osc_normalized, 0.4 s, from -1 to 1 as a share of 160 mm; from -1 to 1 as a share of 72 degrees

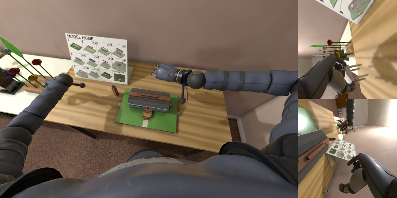R 538 -120 1012, 73 5 -68, 17 95 26, 43, tips 14 7 124, 15 86 125, 6 43 74, -10 40 66, -21 39 60. L 580 535 890, -31 67 -67, -91 -42 0, 34, tips 15 -11 124, 15 -77 125, 6 -44 63, -10 -42 56, -22 -42 51. Base. Camera 117 -8 1479, 51 -6 -86, -12 -99 0

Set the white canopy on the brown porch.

[0.000, 0.000, 0.000, 0.000, 0.000, 0.000, 0.10, 0.000, 0.000, 0.000, 0.000, 0.000, 0.000, 0.000, 0.000, 0.000, 0.000, 0.000, 0.000, 0.000, 0.000, 0.000, -0.067, -0.164, 0.033, 0.000, 0.000, -0.091, 0.60, 0.000, 0.000, 0.000, 0.000, 0.000, 0.000, 0.000, 0.000, 0.000, 0.000, 0.000, 0.000, 0.000, 0.000, 0.000, 0.000, 0.000, 0.000]
